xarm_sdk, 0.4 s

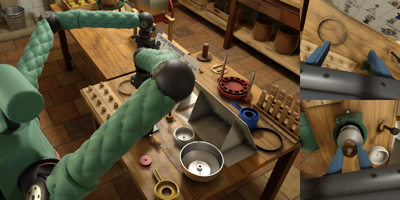R 633 89 229, 0 0 -100, 100 3 0, 30. L 809 347 252, 0 0 -100, 20 -98 0, 84. Base. Camera 68 -828 1112, 42 64 -65, 84 -55 0
right.set_servo_cartesian([632.5, 88.6, 229.0, -179.9, -0.2, 91.5])
right.set_gripper_position(233)
left.set_servo_cartesian([809.2, 347.4, 251.7, 179.9, 0.0, 11.6])
left.set_gripper_position(651)
base.move(0.0, 0.0, 0.0)

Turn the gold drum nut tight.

right.set_servo_cartesian([633.4, 88.6, 229.4, -179.8, -0.1, 91.6])
right.set_gripper_position(349)
left.set_servo_cartesian([809.1, 347.6, 251.7, 179.9, 0.0, 11.6])
